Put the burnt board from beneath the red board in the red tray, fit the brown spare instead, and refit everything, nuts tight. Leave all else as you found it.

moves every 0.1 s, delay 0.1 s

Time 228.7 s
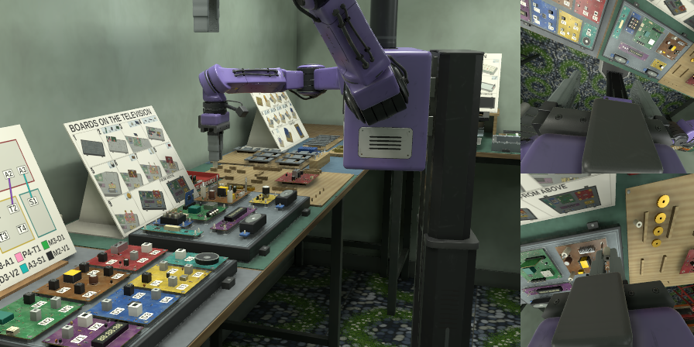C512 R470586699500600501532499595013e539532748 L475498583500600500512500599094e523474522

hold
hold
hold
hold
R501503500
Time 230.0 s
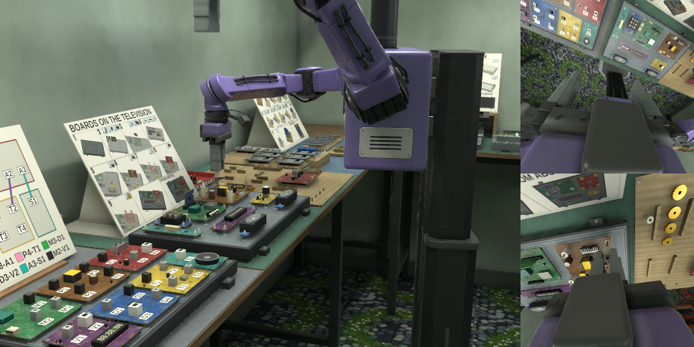C512 R471591696500600500532500595013e537534747 L475498583500600500512500599094e523474522

hold
hold
hold
R500506500
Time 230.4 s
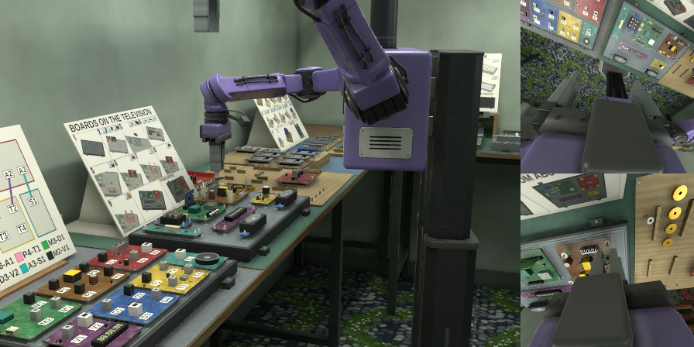C512 R471591696500600500532500595013e537534747 L475497583500600500512500599094e523474522

R500512500
R500520499
R500523500
R500522500e500511498
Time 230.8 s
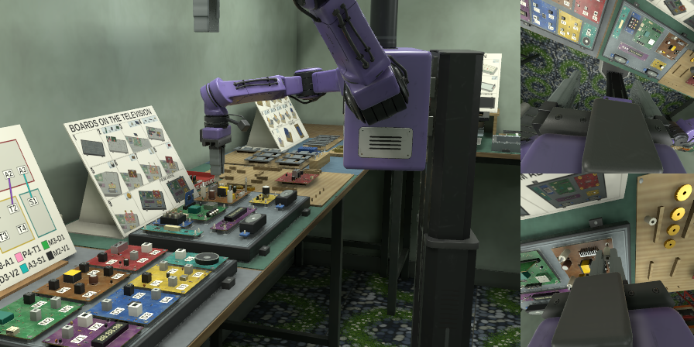C512 R471595696500600500532500595013e537535747 L475497583500600500512500599094e523474522

R500517500
R500511500
hold
hold
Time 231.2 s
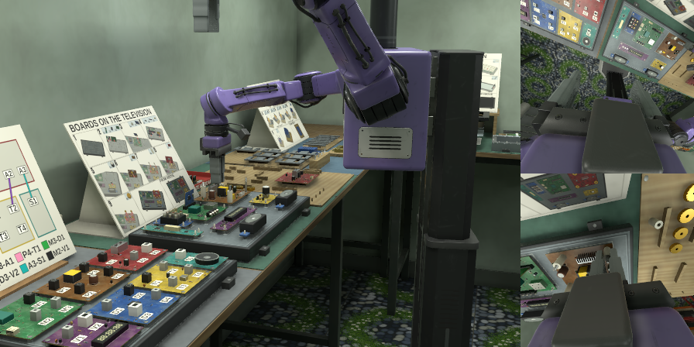C512 R471600696500600500532500595013e537538747 L475497583500600500512500599094e523474522

hold
hold
R500502500500500500513
hold
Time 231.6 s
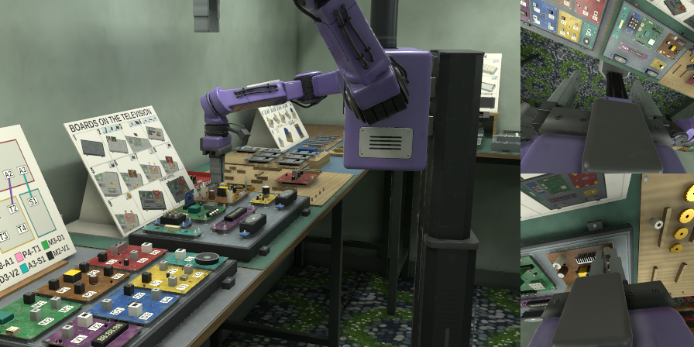C512 R471600696500600500532500595014e537538747 L475498583500600500512500599094e523474522

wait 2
R499500499
R499494499
R499485500
R500470502
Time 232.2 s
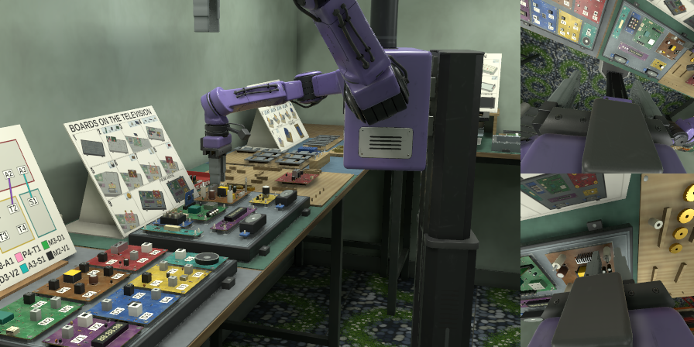C512 R471600696500600500532500595026e537538747 L475498583500600500512500599094e523474522

R501459509
R502462529e516485510
R502475551e526491513
R502495565
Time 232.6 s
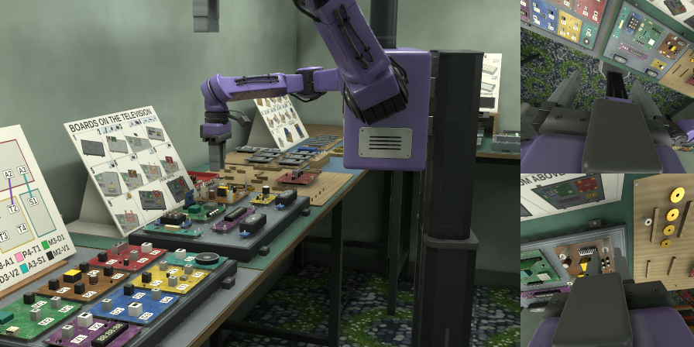C512 R471590698499600500532500595026e539533748 L475498583500600500512500599094e523474522

R503512567
R502529551
R502539532
R501539514
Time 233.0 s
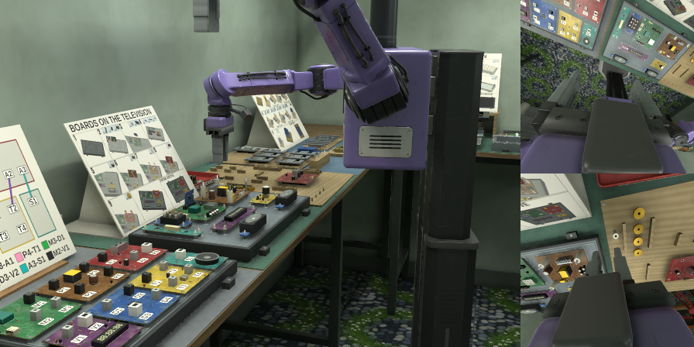C512 R472591718500600500532500595026e548532752 L475497584500600500512500599094e523474522

R500532506
R500520502500500500500
hold
hold
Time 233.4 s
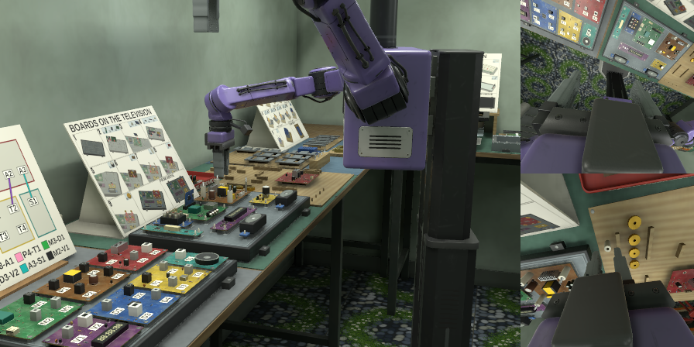C512 R472602722500600500532500595026e549534752 L474498583500600500512500599094e523474522

hold
hold
R501507499
R501515499
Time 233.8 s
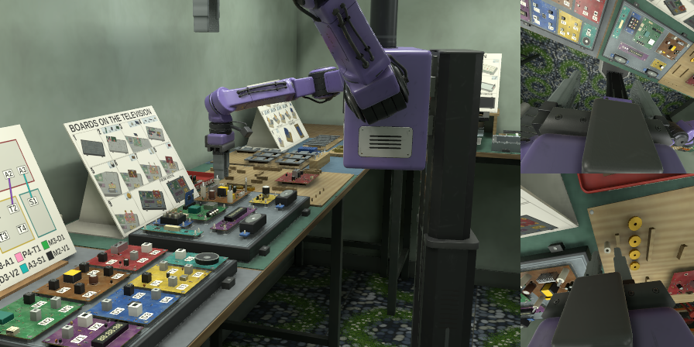C512 R472602722500600500532500595026e549535752 L475498583500600500512500599094e523474522

R502521499e500508499
R501521499e498509498
R501515500
R500509500500500500474
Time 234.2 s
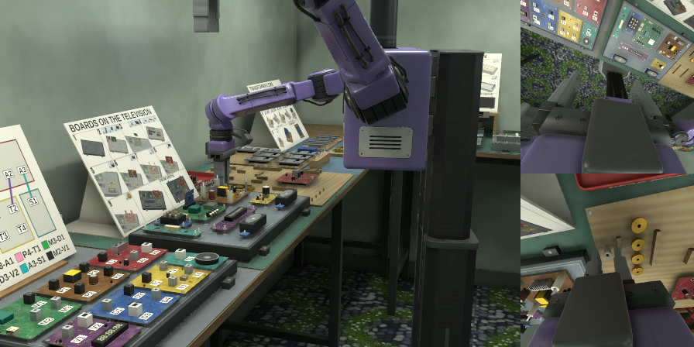C512 R472608721500600500532500595026e549536752 L475498583500600500512500599094e523474522

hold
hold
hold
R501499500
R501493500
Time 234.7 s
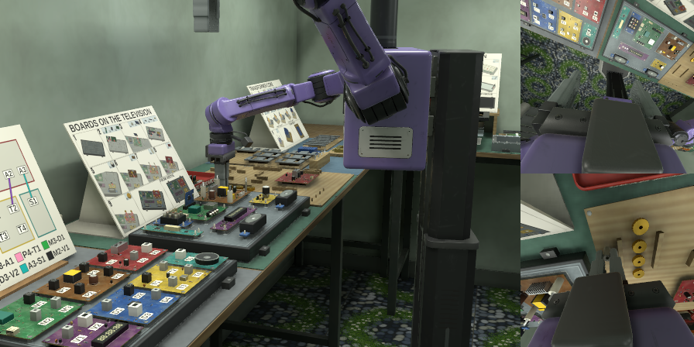C512 R472610721500600500532500595013e549537751 L475497583500600500512500599094e523474522

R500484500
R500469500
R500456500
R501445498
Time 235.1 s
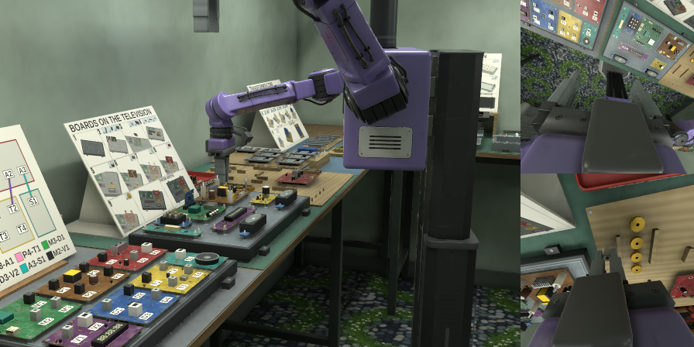C512 R472604722500600500532500595014e549536752 L475498583500600500512500599094e523474522

R504442494e502487502
R514453477
R525468457
R535484440
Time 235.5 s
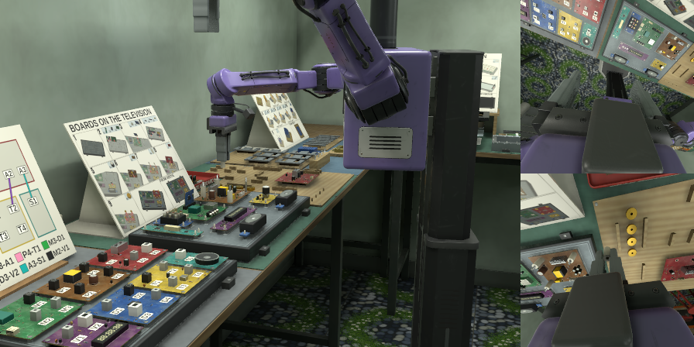C512 R474588718500600500532500595013e551531753 L475498584500600500512500599094e523474522

R540493432
R539498435
R535500442e489504496
R526504457
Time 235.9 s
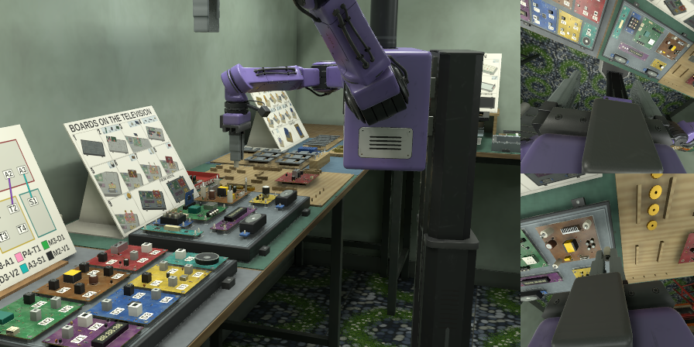C512 R486585698500600500532500595013e550530753 L475497583500600500512500599094e523474522

R517508472
R509508485
hold
hold
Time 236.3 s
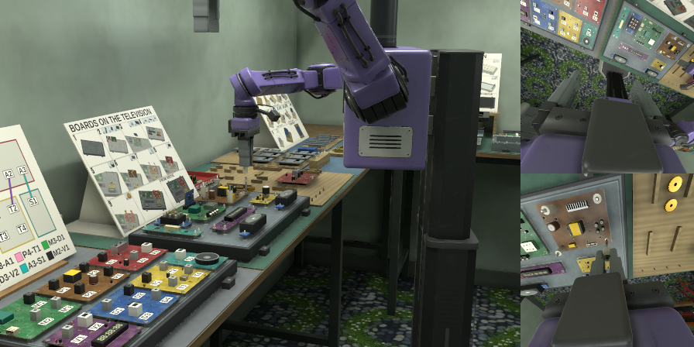C512 R491587689500600500532500595013e547532752 L475498583500600500512500599094e523474522

hold
hold
R500503500
R500506500
R500508500
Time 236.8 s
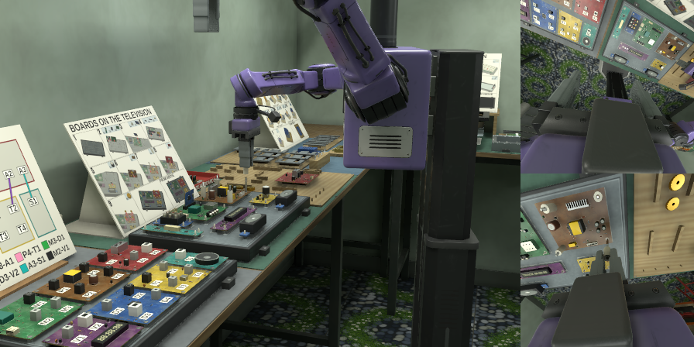C512 R491588689500600500532500595013e547532752 L475498583500600500512500599094e523474522

R500509500
R500508500
R500508500
hold
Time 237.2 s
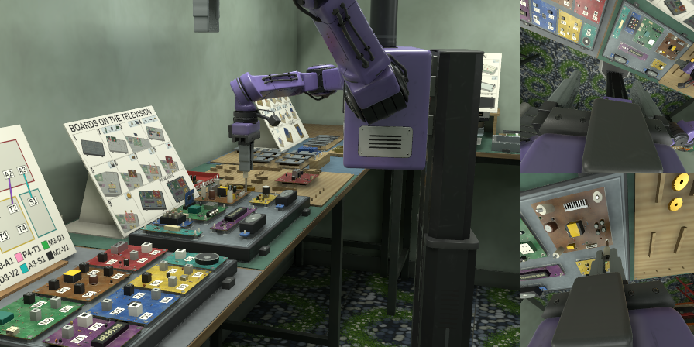C512 R491590689500600500532500595013e547533751 L475497583500600500512500599094e523474522

hold
hold
hold
hold
R500506500
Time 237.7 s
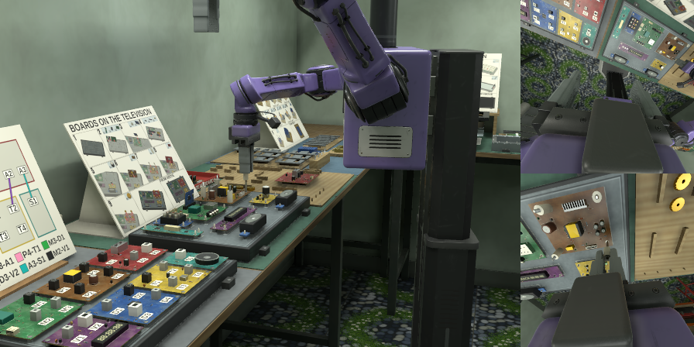C512 R491591689500600500532500595013e547533751 L475498583500600500512500599094e523474522

R500512500
R500520500
R500523500
R500521500
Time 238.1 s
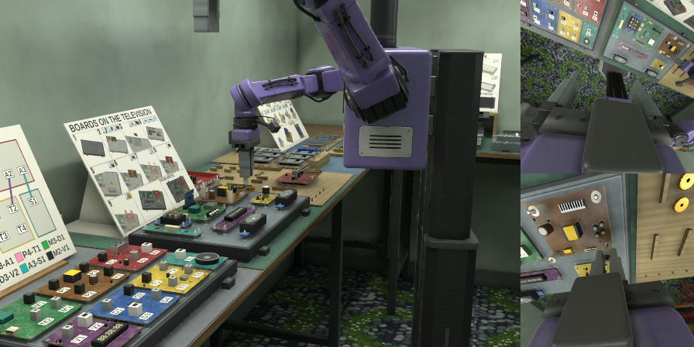C512 R491595689500600500532500595013e547534751 L475498583500600500512500599094e523474522

R500517500
R500510500
hold
R500502500
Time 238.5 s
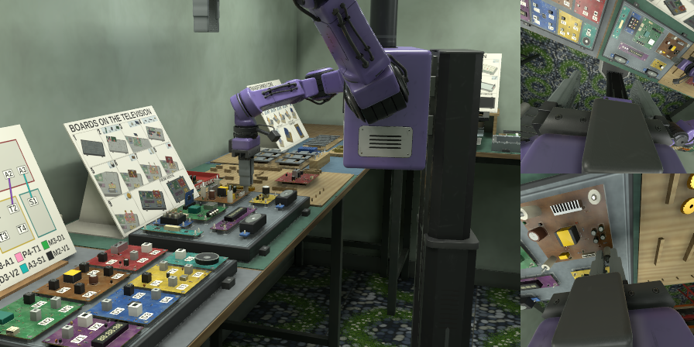C512 R491600689500600500532500595013e547535751 L475498583500600500512500599094e523474522

hold
hold
R500501500500500500513
hold
hold
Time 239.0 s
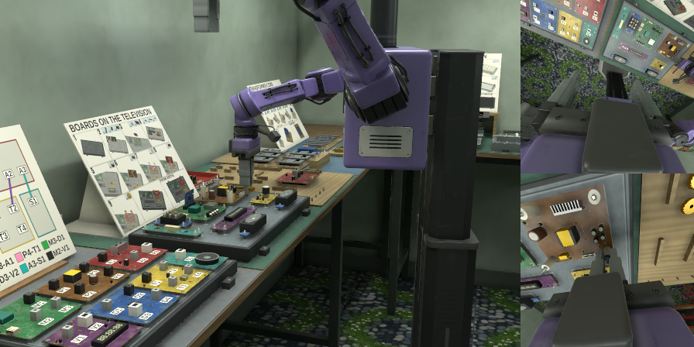C512 R491600689500600500532500595024e547535751 L475498583500600500512500599094e523474522

hold
R501498500
R501491500
R501481501
